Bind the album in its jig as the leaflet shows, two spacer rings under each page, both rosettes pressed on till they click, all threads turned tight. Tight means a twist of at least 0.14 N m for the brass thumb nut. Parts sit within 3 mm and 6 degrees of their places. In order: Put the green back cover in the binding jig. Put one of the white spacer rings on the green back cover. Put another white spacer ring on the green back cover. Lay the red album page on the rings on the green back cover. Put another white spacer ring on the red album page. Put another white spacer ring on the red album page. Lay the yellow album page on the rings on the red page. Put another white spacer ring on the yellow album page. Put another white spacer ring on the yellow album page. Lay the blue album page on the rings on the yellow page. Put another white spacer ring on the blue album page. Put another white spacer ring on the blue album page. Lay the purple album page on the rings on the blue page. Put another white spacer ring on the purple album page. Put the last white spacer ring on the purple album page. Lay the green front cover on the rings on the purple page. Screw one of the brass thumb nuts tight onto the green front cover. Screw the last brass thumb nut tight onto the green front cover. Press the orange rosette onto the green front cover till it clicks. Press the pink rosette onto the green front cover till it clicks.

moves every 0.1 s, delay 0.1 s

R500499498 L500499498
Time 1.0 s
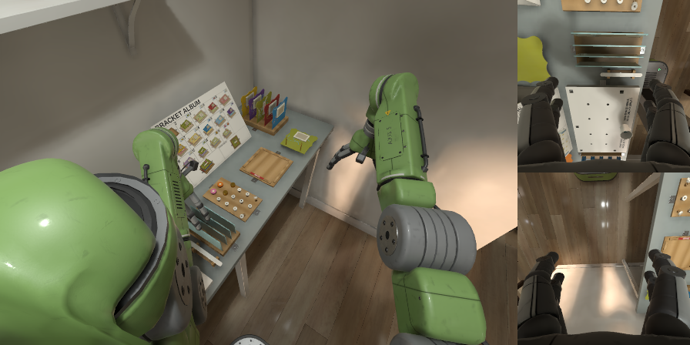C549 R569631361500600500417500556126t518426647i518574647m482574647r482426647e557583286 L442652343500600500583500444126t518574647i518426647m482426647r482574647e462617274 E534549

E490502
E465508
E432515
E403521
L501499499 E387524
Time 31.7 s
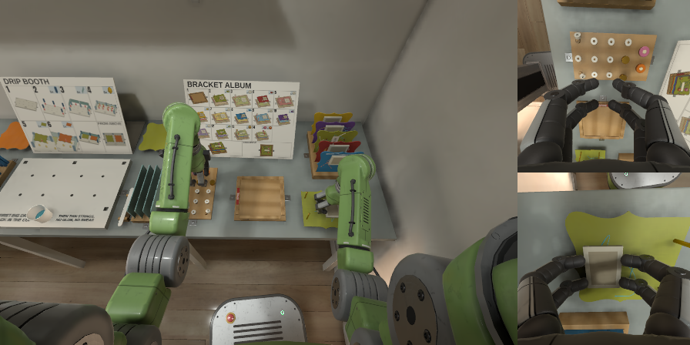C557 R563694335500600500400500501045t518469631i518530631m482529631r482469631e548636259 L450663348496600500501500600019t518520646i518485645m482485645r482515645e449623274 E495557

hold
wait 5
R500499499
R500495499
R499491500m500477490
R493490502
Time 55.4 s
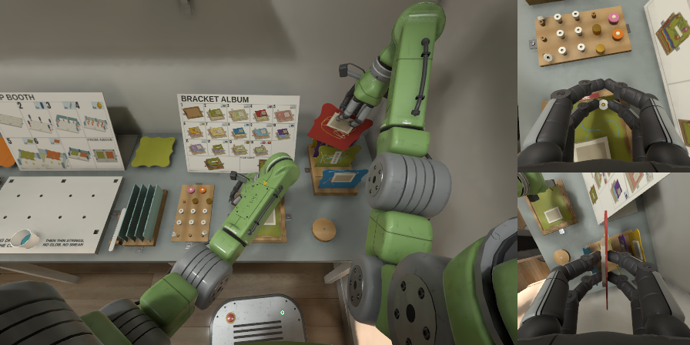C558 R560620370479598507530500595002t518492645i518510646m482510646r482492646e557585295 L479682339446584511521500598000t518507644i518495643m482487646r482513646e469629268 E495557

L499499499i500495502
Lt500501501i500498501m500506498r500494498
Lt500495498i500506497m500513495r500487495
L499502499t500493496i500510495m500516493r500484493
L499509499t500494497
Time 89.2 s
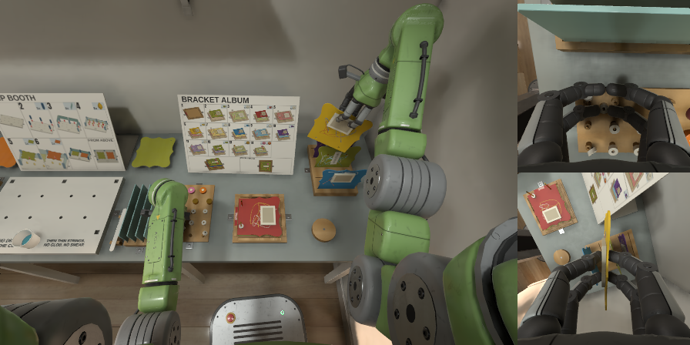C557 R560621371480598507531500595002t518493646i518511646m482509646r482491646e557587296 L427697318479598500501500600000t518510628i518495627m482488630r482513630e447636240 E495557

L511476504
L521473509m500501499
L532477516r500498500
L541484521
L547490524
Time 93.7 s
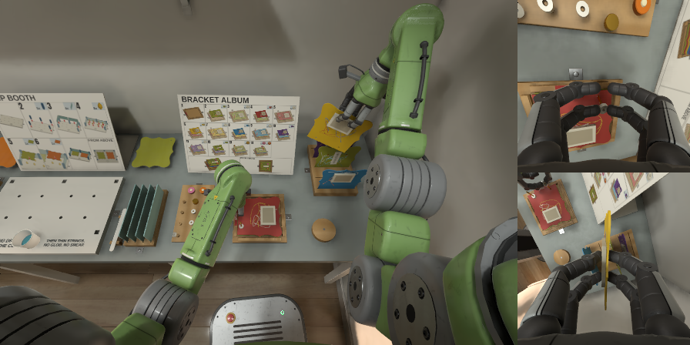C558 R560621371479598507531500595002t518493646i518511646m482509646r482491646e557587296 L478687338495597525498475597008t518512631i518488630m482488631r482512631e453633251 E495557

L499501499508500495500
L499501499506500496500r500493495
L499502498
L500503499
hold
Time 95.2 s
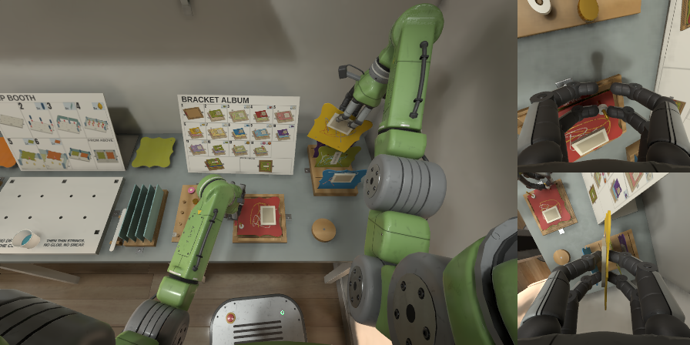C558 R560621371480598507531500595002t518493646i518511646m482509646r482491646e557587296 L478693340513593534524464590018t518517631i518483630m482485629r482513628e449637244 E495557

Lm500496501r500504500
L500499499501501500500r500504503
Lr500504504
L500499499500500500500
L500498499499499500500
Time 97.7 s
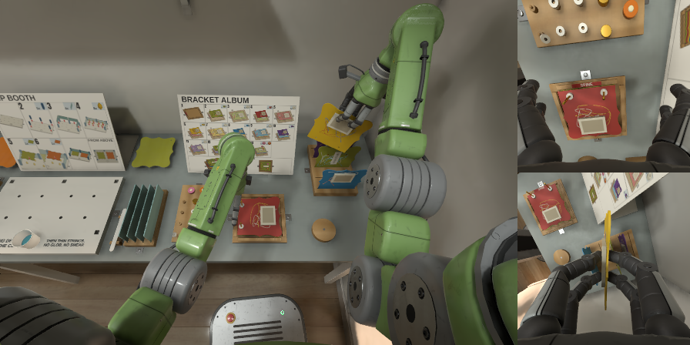C558 R560621371480598507531500595002t518493646i518511646m482509646r482491646e557587295 L477678339489599501514500599126t518598630i518403633m482403633r482597633e458625265 E495557

Lt500502498
R498499498 L499498499500500499500t500498501i500503502m500502501r500498501
R494501496498504504500 L496490498500499494500t500492506i500510506m500510505r500490505
R488503493495509508500 L492480497500497489500t500488510i500513508m500512507r500487508e491497498
R483504490492514510500i500472485e501497499 L489471497499496484500t500488510i500512508m500513508r500487508e488494498
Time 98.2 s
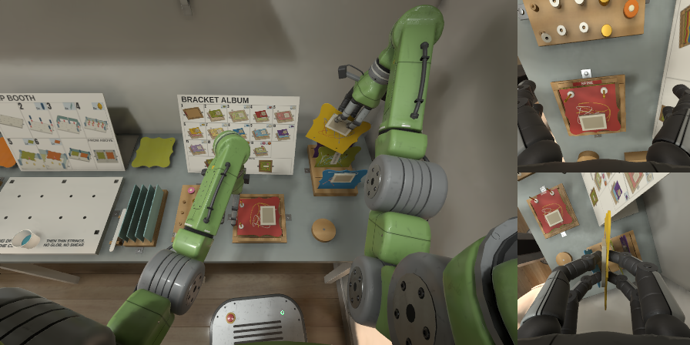C558 R558622370476597506535503594002t518493646i518511646m482509646r482491646e557586295 L476675338495600501513499599126t518595631i518405633m482405633r482595633e457624265 E495557

R480505488490516512500e501500497 L490467496498495481500t500491507i500504503m500505504r500495504e492496500
R479507488490517513500 L500472496498495481500t500496503i500505503m500504503r500496503
R479507489490517514500e501508495 L513480497498496482500t500499500m500501501r500499501
R480506489490517514500e501514494 L527489497499496484500t500496502i500509505m500508504r500492504
R481508488490517514500e501517492 L536496496499496486500t500501500i500500501m500501501r500499501e501496497
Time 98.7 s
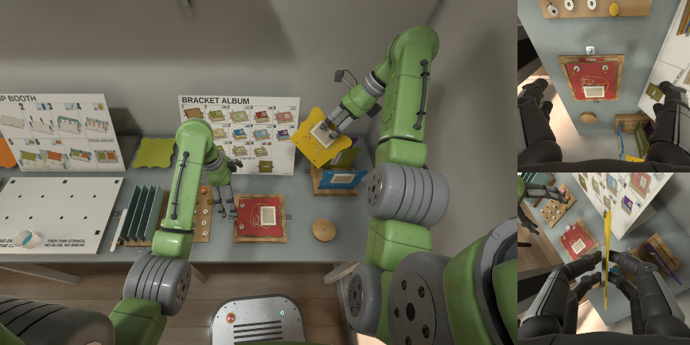C557 R547625364455589499557530576002t518493646i518511646m482509646r482491646e558588292 L479662337528596500504499600126t518585640i518415640m482414639r482586639e452623263 E495557

R480510486490516513500e500519489 L533499496499497489500t500497502i500505502m500506503r500494503e502494497
R478513484490515513500e498522486 L524499497499498492500t500501500i500498499m500499500r500502500e501496499
R476522479489514513500e499513492 L512500498500499495500e501502501
R474529475488513512500 Lr500502499
R473535472488513511500
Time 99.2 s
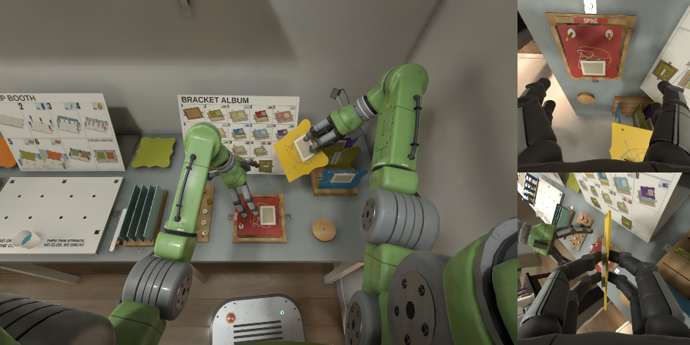C558 R535634356434576498565558549002t518493646i518511646m482509646r482491646e556597284 L492662336542591500500500600126t518584641i518417641m482416641r482584641e452622262 E495557

R473537471488512511500
R473537471488511512500
R473538472488511512500
R472538476487511513500
R471537481486510514500
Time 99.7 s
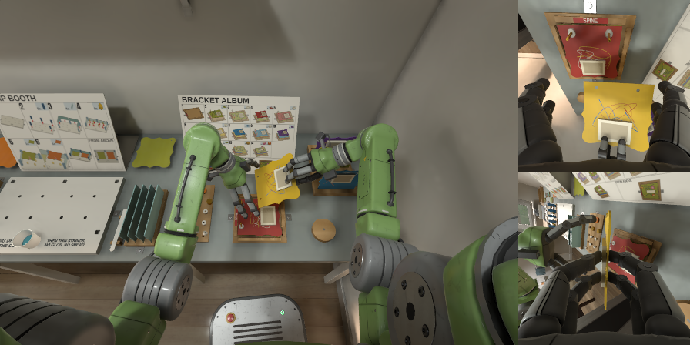C557 R519654341420560499558579519002t518493646i518511646m482509646r482491646e551608268 L492662336542591500500500600126t518584641i518416641m482416641r482584641e452622262 E495557

R475530487489507512500
R481523491492505509500
R490511495496503505500
R497503498
R500499499
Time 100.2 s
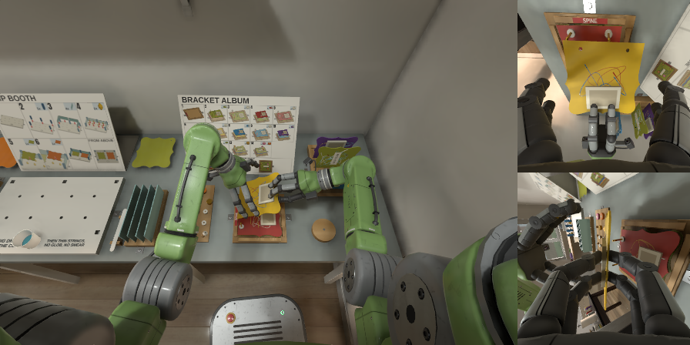C558 R509666336411545500545589500002t518493646i518511646m482509646r482491646e550615264 L492662336542591500500500600126t518584641i518416641m482416641r482584641e452622262 E495557

hold
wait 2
L504510500498501499500
L509519500497502497500
L510520499497502497500
L508516499
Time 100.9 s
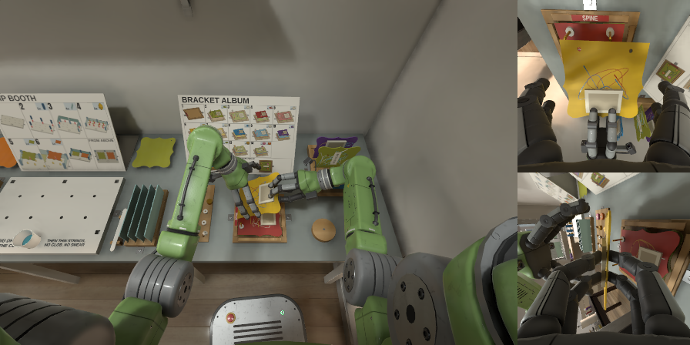C557 R509666336411546500546589500002t518493646i518511646m482509646r482491646e550615264 L495667337544590496502503600126t518584641i518416641m482416641r482584641e453624264 E495557

L506513499
L504510498500500500500
L502505498
hold
hold
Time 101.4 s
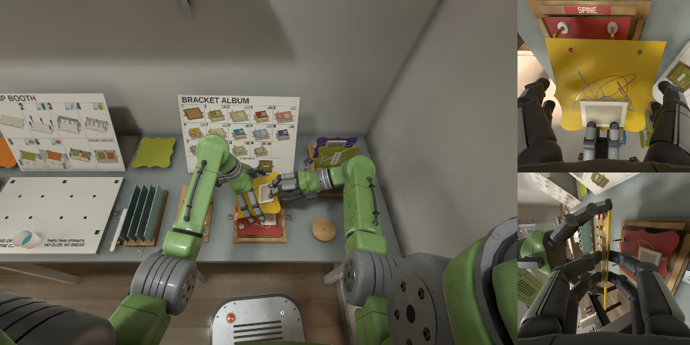C557 R509666336411546500546589500002t518493646i518511646m482509646r482491646e550615264 L498673336545589495502505600126t518584641i518416641m482416641r482584641e453625264 E495557

Lt500495503i500503502m500503502r500497502
Lt500490506i500508505m500509505r500492505
Lt500487506i500512506m500512506r500488506
Lt500490503i500512504m500512504r500488504
L500500499t500499499i500501500m500501500r500499500
Lt500499500i500506502m500505502r500495502
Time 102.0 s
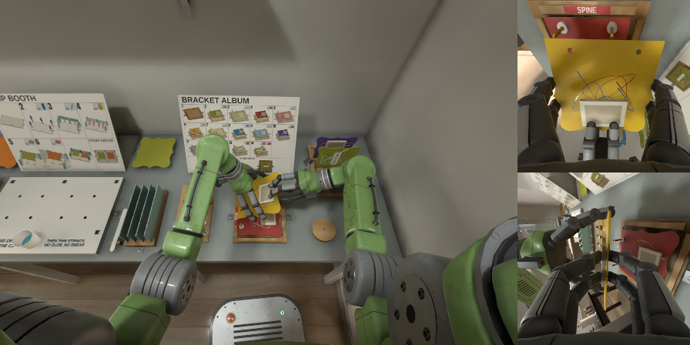C557 R509666336411546500546589500002t518493646i518511646m482509646r482491646e550615264 L498673336545589495502504600126t518574646i518425645m482425645r482574646e453625264 E495557

Lt500494503i500514505m500513505r500487505
L500499499t500491503i500517505m500516505r500483505
Li500515505r500484505
Li500514504m500514504
hold
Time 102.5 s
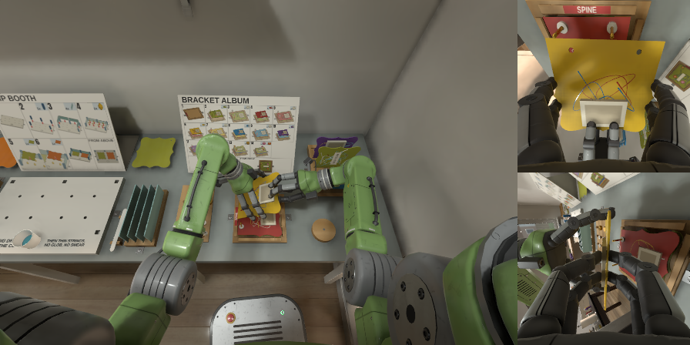C557 R509666336411546500546589500002t518493646i518511646m482509646r482491646e550615264 L498673336545589495502504600126t518574646i518427646m482427646r482574646e453625264 E495557

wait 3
Rt500513493i500485493m500481490r500514494
Rt500499500i500499500m500499500r500501500
Ri500501500m500501500r500499500
Rt500499500i500501500m500501500r500499500
Rt500499500i500501500m500501500r500499500
Rt500498500i500502500m500502500r500498500
Rt500492500i500507500m500507500r500493500
Ri500507500m500507499
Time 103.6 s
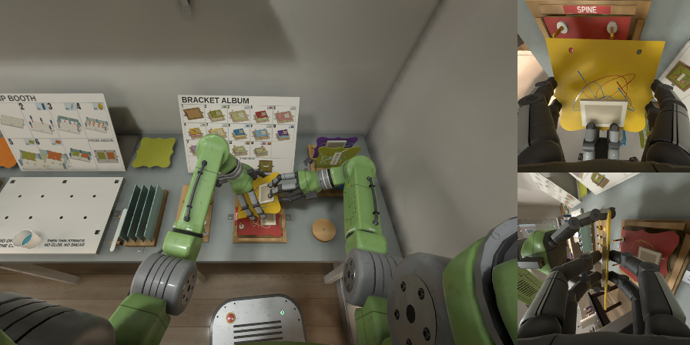C557 R509666336411545500545589500008t519490646i518514647m482512647r482488647e550615264 L498673336545589495502504600126t518574646i518427646m482427646r482574646e453625264 E495557

Ri500504500m500504499 Lt500490503m500513504
Rt500498500i500499500m500501500
R506496499i500498500
R517491499e503504500 Le500499501
R527486501502499498500e505506502 Le500498501
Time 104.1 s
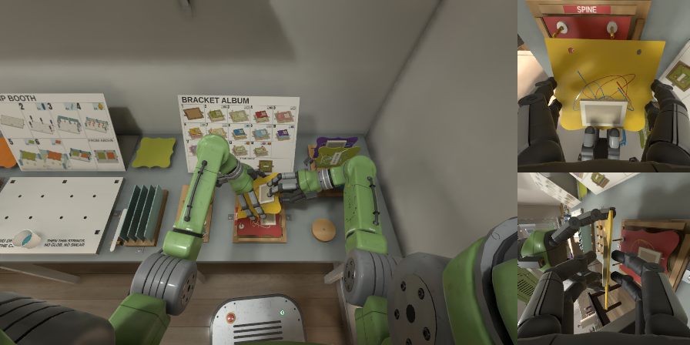C557 R510665336411545500545589500020t518482646i518519647m482518647r482482647e550615264 L498673336545589495502504600126t518574646i518427646m482427646r482574646e453625264 E495557

R533482504505497494500e507498507
R534480508508494491500e508494512 L501501497501500503500e500497501
R532480511511492488500 L503506495501500508500
R527483511511492487500 L506510491501500513500
R520487509508494489500 L509513489502500517500
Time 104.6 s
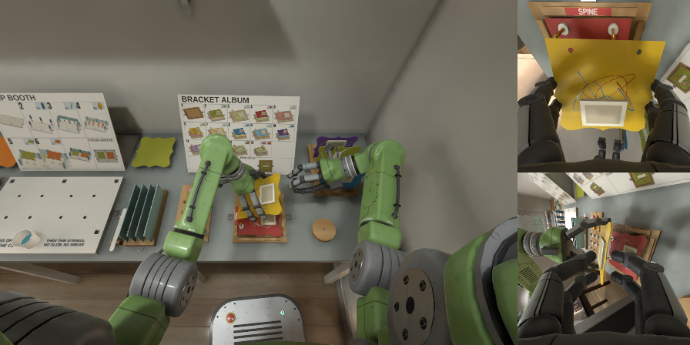C557 R527656340417556500555582514020t518482646i518518647m482518647r482482647e553614267 L498674335540592496502504600126t518574646i518427646m482427646r482574646e454624264 E495557

R512492505505496494500 L510515487502499519500
R505496501503498497500 L509515487502499520500
L508513489502499518500
R499499499500500500500 L506510491502500513500
L503505495501500507500
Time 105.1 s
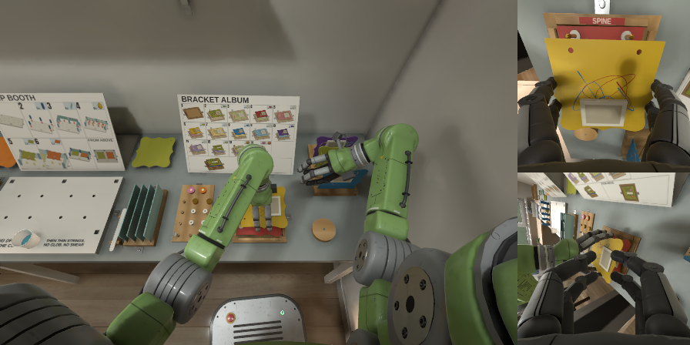C557 R534653343424565500563574524020t518482646i518518647m482518647r482482647e554611270 L502682329505600499500501600126t518573646i518427646m482427646r482574646e462624263 E495557

L501502497500500503500
hold
hold
Lt500489503i500513504r500486504
L496500499
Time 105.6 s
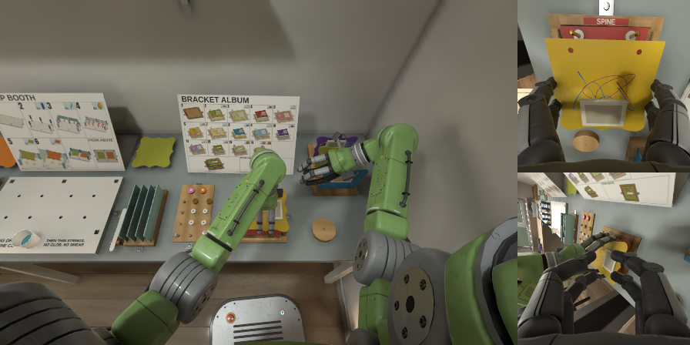C557 R534653343424564500563574524020t518482646i518518647m482518647r482482647e555611270 L503683328500600500500500600126t518573646i518427646m482427646r482574646e463624263 E495557

L492501499
L489502499
L488502499500499499500
L491501499
L495500499
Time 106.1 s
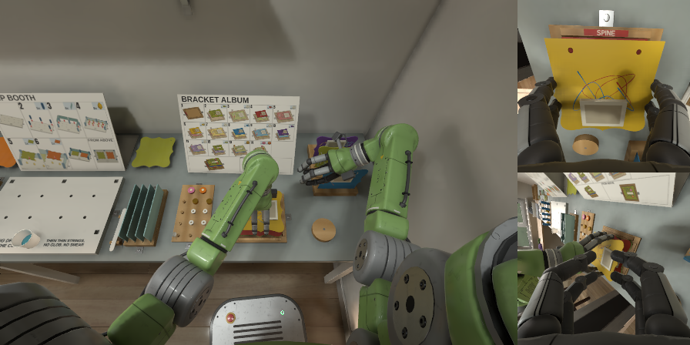C557 R534653343424564500563574524020t518482646i518518647m482518647r482482647e555611270 L499684329501600499499501600126t518573646i518426646m482426646r482573646e461625261 E495557

hold
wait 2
L500500499
L500501499
L500500499500500501500
hold
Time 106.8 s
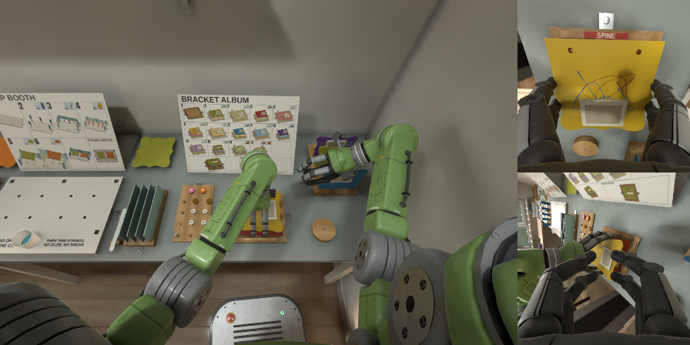C557 R534653343424564500563574524020t518482646i518518647m482518647r482482647e555611270 L498685329501600499499501600126t518573646i518426646m482426646r482573646e460625261 E495557

hold
hold
L499502499
L499505499500500499500
L499506499m500512504r500487504
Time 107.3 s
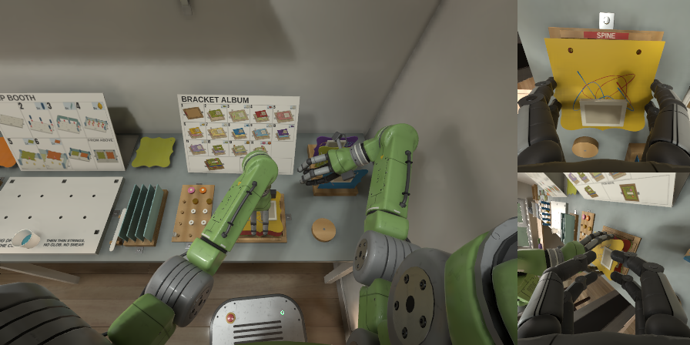C557 R534653343424564500563574524020t518482646i518518647m482518647r482482647e555611270 L498686328500600499499501600126t518573646i518426646m482426646r482573646e461625261 E495557

L499505500
L499503499
hold
L500499499
hold
R500499499501499499500 L500500499
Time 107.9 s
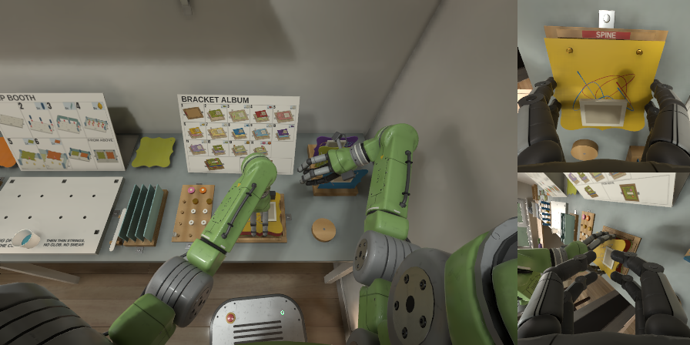C557 R534653343424564500563574524020t518482646i518518647m482518647r482482647e555611270 L498688329501600499499501600126t518573646i518426646m482426646r482573646e461626261 E495557

R507496501503496495500 L499505499
R516492503506493490500 L499509499t500492503i500510503m500509503r500491503
R523490505509490485500 L499511499t500497501i500503501m500503501r500497501
R526489506510488483500 L500510499t500501500i500499500m500499500r500501500
R525490506510486483500 L499506499t500501500m500499500r500501500
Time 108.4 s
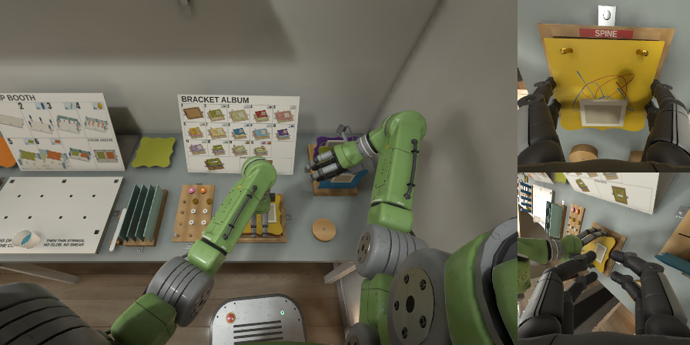C557 R542650345435576499570560539020t518482646i518518647m482518647r482482647e555609272 L498692329501600499499501600126t518573646i518425645m482425645r482574646e461627261 E495557

R522492504509484484500 Lt500502500i500499500m500499500r500502500
R518496502508482486500 Lt500502499i500498499m500498499r500502499
R515498501507480488500 Lt500505497i500495497m500495497r500505497
R514500501506479489500 Lt500508495i500492495m500492495r500508495e499504499
R513500501506479489500 L500497499i500494496m500494496
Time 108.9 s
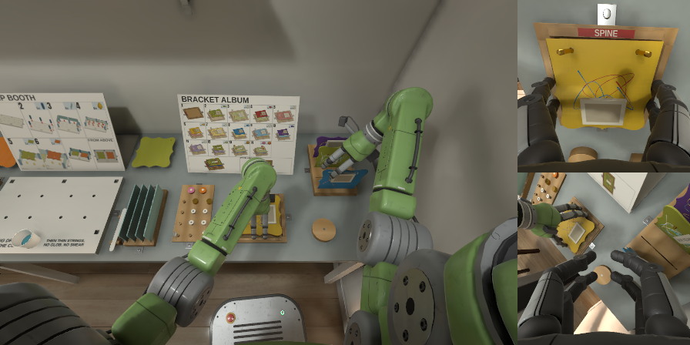C557 R554648347458591495564533570020t518482646i518518647m482518647r482482647e556606277 L498693329501600499499501600126t518579644i518421643m482421644r482578644e461627261 E495557

R513500501506479489500 L500486499i500497498m500497498r500504498
R513500500506478489500e497501504 L499474499
R513500500506478489500e496500501 L496469499500499501500e500492501
R513499500507479489500e496504499 L490469499499497503500t500494504i500501501m500502502r500496502
R513500499506479489500e496507497 L473480500497492510500t500489506i500507504m500508505r500490505e501494502
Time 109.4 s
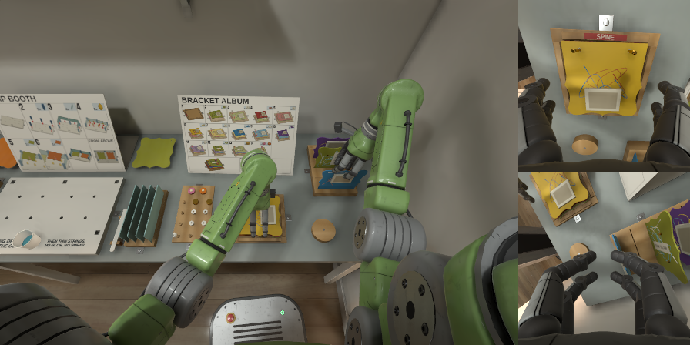C557 R562650348480598493534514593020t518482646i518518647m482518647r482482647e555606280 L497683329500600500498500600126t518584641i518416641m482416641r482584641e460626261 E495557

R513500500506479489500e496509496 L457491502496486517500t500489505i500511506m500512506r500487505e501491509
R512504503506481490500e497511497 L449497503495483520500t500492503i500511505m500514504r500489504e501490512
R510507506505483491500e497512499 L448497503495483520500t500495501i500510503m500512502r500491502e500489514
R506513510503489494500e499510504 L448499502496483520500t500497500i500510501m500511500r500489500e499491515
R502516513e500507509 L448502502496483520500t500496500i500512500m500511500r500488500
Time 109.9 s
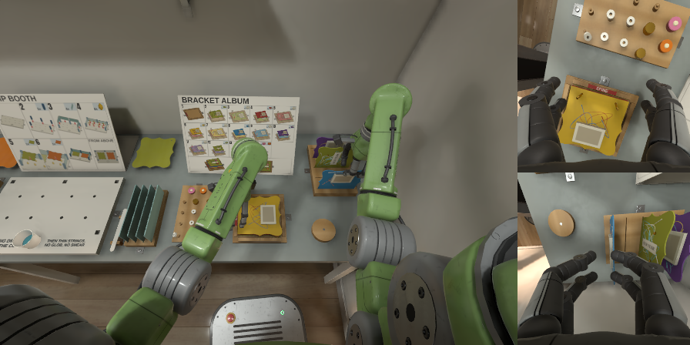C557 R569652350499600500501500600020t518482646i518518647m482518647r482482647e553612278 L473679330472595488471503596123t518569647i518430647m482434647r482568647e460621265 E495557

R500511509e501502506 L450509503496486516500t500494500i500511500m500511500r500489500
L454517502496489513500t500490500i500511500m500511500r500488500
L464518501497493509500t500491500i500511500m500511500r500488500
L474515500498496505500t500491500i500511500m500511500r500488500
L486509499499498503500t500492500i500511500m500512500r500488500
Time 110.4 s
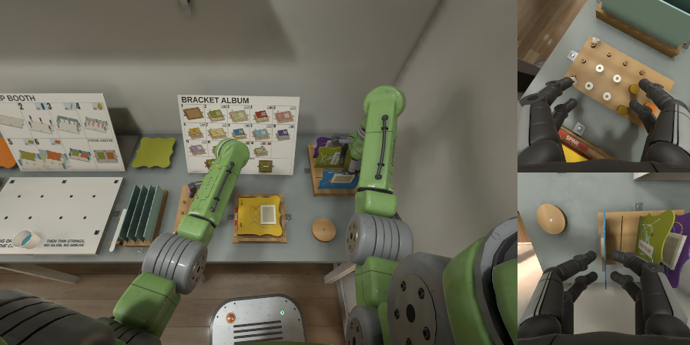C558 R570656353500600500500500600020t518482646i518518647m482518647r482482647e554613280 L449685331454585473451501587090t518556647i518450647m482453647r482547647e457622273 E495557

Lt500491500i500511500m500512500r500488500
Lt500491500i500512500m500512500r500488500
Lt500491500i500512500m500512500r500488500
Lt500491500i500512500m500512500r500488500
Lt500490500i500512500m500512500r500488500
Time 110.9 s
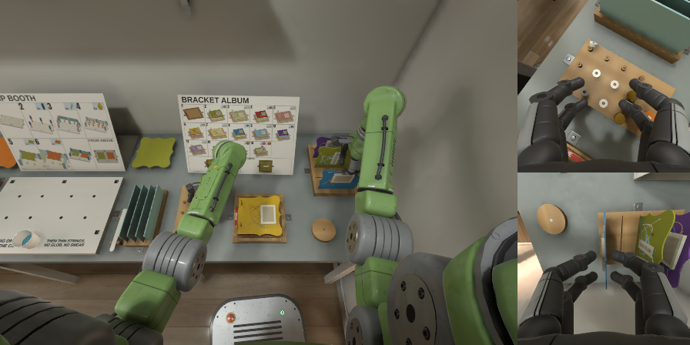C558 R570656353500600500500500600020t518482646i518518647m482518647r482482647e553613280 L448686331453584473450500587061t518543647i518466647m482469647r482531647e457622274 E495557

Lt500488500i500512500m500506500r500495500
Lt500488500i500506500m500506500r500495500
Lt500487500i500505500
Lt500498499i500504499m500504499r500496499
Lt500495498i500510497m500509497r500491497
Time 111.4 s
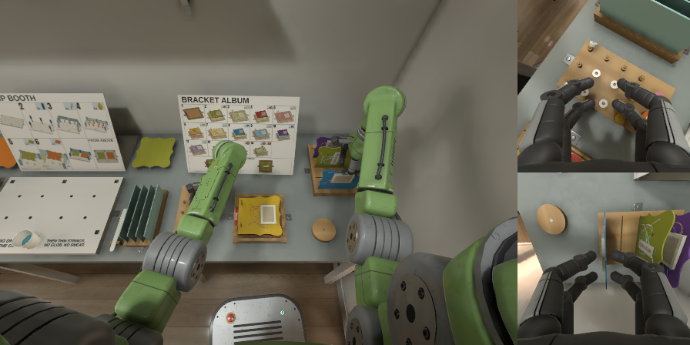C558 R570656353500600500500500600020t518482646i518518647m482518647r482482647e553613280 L448686331453584473450500587030t518525647i518478647m482480647r482521647e457622274 E495557

Lt500495500i500501500m500500499r500499500
Lt500495499i500503499m500503499r500497499
Lt500493498i500508497m500508497r500492497
Lt500499501i500497501m500497502r500503501
Lm500494502
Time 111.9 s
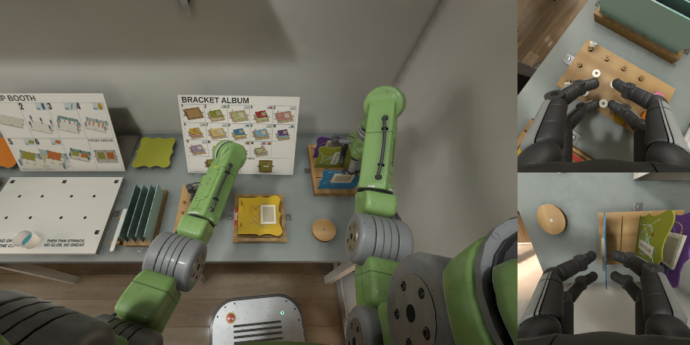C558 R570656353500600500500500600020t518482646i518518647m482518647r482482647e553613280 L448686331453584473450500587015t518518645i518487644m482487644r482513644e457622274 E495557

hold
R499500499 L499500499t500501500
R499505499 L499503499
R499512499 L499506500
R499517499 L499508500
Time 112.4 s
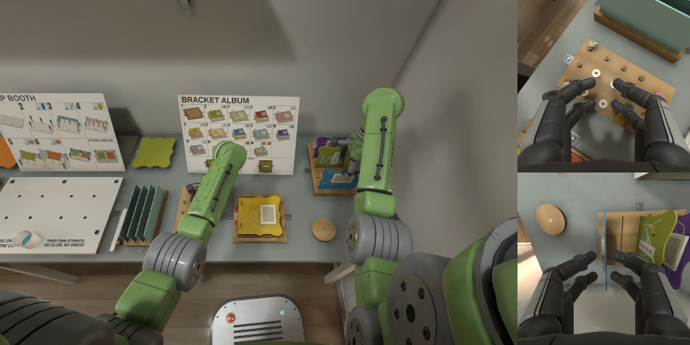C557 R570659353500600500500500600020t518482646i518518647m482518647r482482647e553614280 L448688331453584473450500587024t518520647i518480647m482480646r482520647e457623274 E495557

R500517499t500501500i500498500m500498500r500502500 L499509499t500498500i500502500m500501500r500499500
R500516499t500504500i500495500m500495500r500506500 L500509499t500495500i500505500m500505500r500495500
R500515499t500504500i500495500m500495500 L500508499t500495500i500505500
R499510499t500504500i500495500m500494500r500506500 L500505499t500495500i500505500m500505500r500495500
Rt500504501i500495500m500494500r500506500 Lt500498500i500502500m500502500r500498500
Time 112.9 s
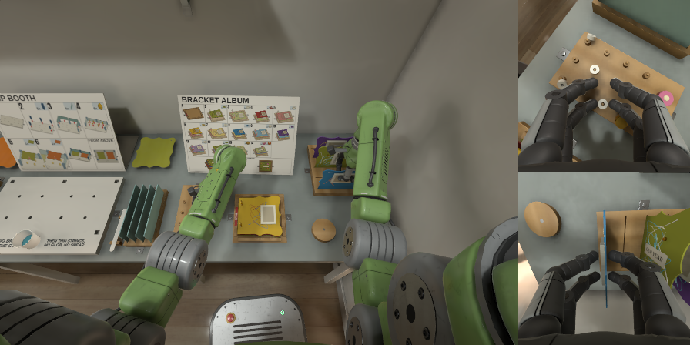C558 R570667353500600500500500600012t518486646i518514647m482514647r482487647e553618279 L448692331453584473450500587015t518515647i518485647m482484647r482516647e457624275 E495557

Rt500504501i500495500m500494500r500506500 Lt500496499i500506498m500505498r500494498
Rt500505500i500495500m500499500r500502500 Lt500493497i500511496m500511496r500489496
Rt500503499i500497499m500496498r500505498 Lt500490495i500515493m500516493r500484493
Rt500506497i500491496m500489495r500511495 L499499499
Rt500510495i500484492m500483492r500517492 L499495499t500497499i500505498m500513495r500487495
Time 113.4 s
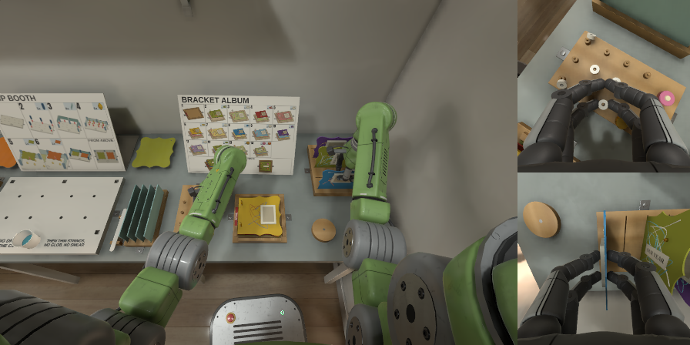C557 R570667353500600500500500600005t519490647i518511647m482511647r482490648e553618279 L448692331453584473450500587000t518507644i518495643m482487646r482513646e458624275 E495557

Rt500512494i500482491m500481491r500519491 L500489499t500504502i500495502m500503499r500497499
L504482496500502500500
Rt500511495i500483492 L510478494500505500500
L522479489500514500500t500498499i500502499m500508497r500492497
L535483484500526500500t500493497i500510496m500514494r500486494
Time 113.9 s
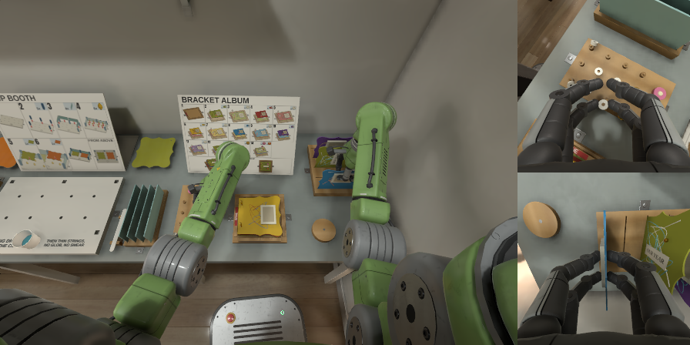C558 R570667353500600500500500600003t519491646i518510647m482510647r482491647e553618279 L451684329451584476456500590004t518511645i518491645m482486646r482514646e458622272 E495557

L542489480499533500500t500492496i500511495m500515493r500484493
L544494479499536500500t500495498m500515494
L537498482500532500500t500501500i500499500m500507498r500492497
R499499499 L527499487500524500500t500504502i500495502m500502500r500497499
L515499493499514500500
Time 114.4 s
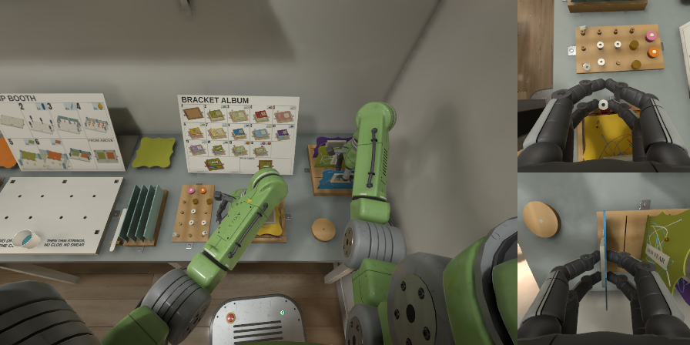C557 R569667354500600500500500600003t519491646i518510647m482510647r482491647e553618280 L472680321446584508513499599000t518509644i518494643m482486646r482513646e460627255 E495557

Lt500499500i500501500m500508497r500492497
Lt500493497i500509496m500514494r500486494
Lt500493496i500510495m500516493r500485493
L499500498m500515494r500485494
L502500497t500502501i500498501m500506498r500495498
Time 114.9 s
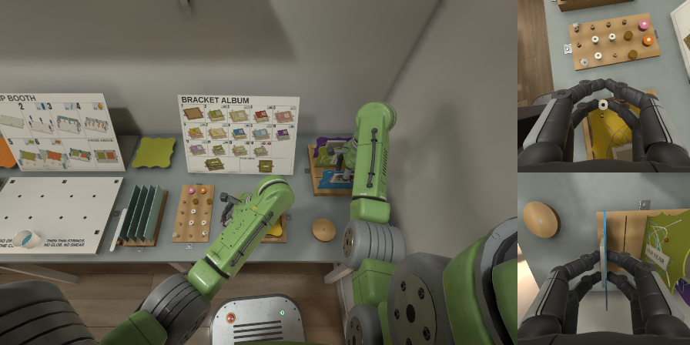C558 R570667353500600500500500600003t519491646i518510647m482510647r482491647e553618279 L474680320447584511521500598000t518507644i518495643m482487646r482512646e460627253 E495557

L508501496t500504502i500495502m500503499r500497499
L512502496
L512502496t500500499i500499500m500506498r500494498
L509502497t500495497i500507497m500512495r500488495
Lt500492497i500511496m500515494r500484494
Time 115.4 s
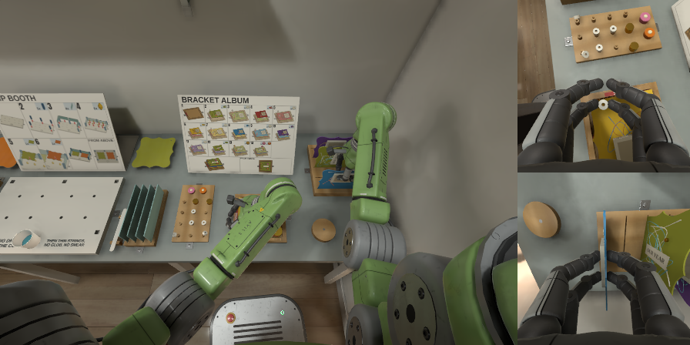C557 R570667353500600500500500600003t519491646i518510647m482510647r482491647e553618279 L479681319447584511521500598002t518510644i518492644m482486646r482513646e461627254 E495557

L500501499t500494498i500509496m500515494r500485494
L499502499t500498500i500503499m500511496r500489496
L499504499t500504502i500495502m500503499r500497499
L499505499
L499504499
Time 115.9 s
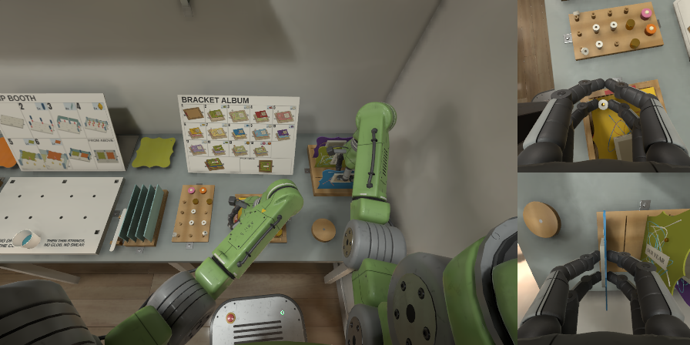C557 R570667353500600500500500600003t519491646i518510647m482510647r482491647e553618279 L480683319447584511520500598000t518510645i518493644m482486646r482513646e462627254 E495557

Lt500497498i500504498m500509496r500491496
Lt500492496i500511495m500515494r500485493
Lm500515494
Li500507497r500485494
R499493499t500516491i500475486m500474486r500526485 L500502499t500503502i500497502m500504499r500495499
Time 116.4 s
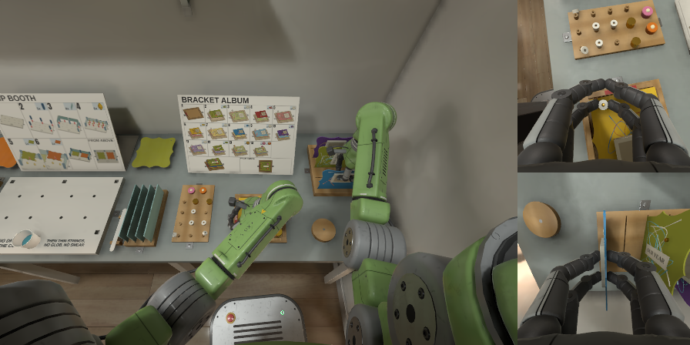C557 R570667353500600500500500600003t519491646i518510647m482510647r482491647e553618279 L480683319447584511520500598000t518508644i518496643m482487645r482513645e462628254 E495557

R499483499t500521488i500469481m500468481r500532480 L500507499t500504501i500494502m500503499r500497499
R498477496501502502500 L499510499t500504501m500502499r500498499
R496476491501506505500i500469481 L499511499t500506501i500492502m500498500r500502500
R494477486501511508500 L499508499t500509502i500489502m500494501r500507501
R492477481501516511500 Lt500509502i500489502m500492501r500508501
